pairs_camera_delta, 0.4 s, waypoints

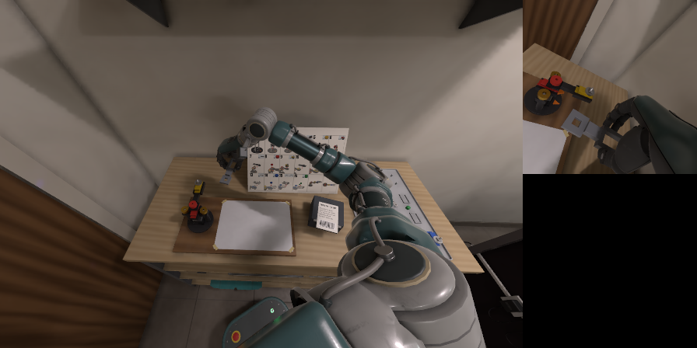R -108 -28 635, -3 64 77, -95 -26 18, 29, tips 13 26 124, 23 69 125, 6 70 125, -10 43 56, -22 42 51. Base. Head -29 50. Camera 694, 0 -64 -77

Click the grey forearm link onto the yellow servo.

position x=-98 y=-19 z=+21 rotation rx=+0.5 ry=-7.4 rz=-8.6 grip=-15 thumb thumb_x=+3 thumb_y=+26 thumb_z=-9 index index_x=-2 index_y=-14 index_z=-4 middle middle_x=+0 middle_y=-14 middle_z=-5 ring ring_x=+0 ring_y=+0 ring_z=+0 little little_x=+1 little_y=-2 little_z=+1 | base forward=+0 left=-1 turn_left=+0.0 | head pan=+0.1 tilt=+0.0
